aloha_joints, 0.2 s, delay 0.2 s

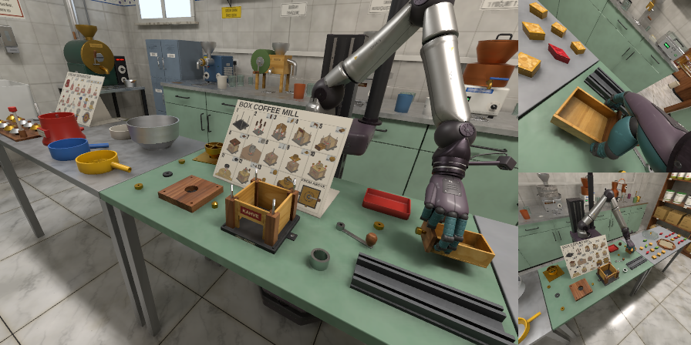R joints -78 44 -23 105 -52 18 105, 386 397 62, 0 0 -100, 99 13 0, 65, tips 15 7 125, 24 87 126, 6 87 125, -10 40 59, -21 39 54. Torso joints 666. Base. Camera 970 242 419, -78 -44 -45, -51 86 4
[-1.363, 0.773, -0.408, 1.834, -0.913, 0.319, 1.829, 0.68, 0.015, 0.007, 0.125, 0.024, 0.087, 0.126, 0.006, 0.087, 0.125, -0.010, 0.040, 0.059, -0.021, 0.039, 0.054, 0.666, 0.000, 0.000, 0.000]

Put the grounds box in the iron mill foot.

[-1.163, 0.626, -0.396, 1.938, -1.074, 0.085, 1.564, 0.52, 0.016, 0.022, 0.124, 0.023, 0.078, 0.125, 0.006, 0.079, 0.124, -0.010, 0.040, 0.058, -0.021, 0.040, 0.051, 0.666, 0.000, 0.000, 0.000]
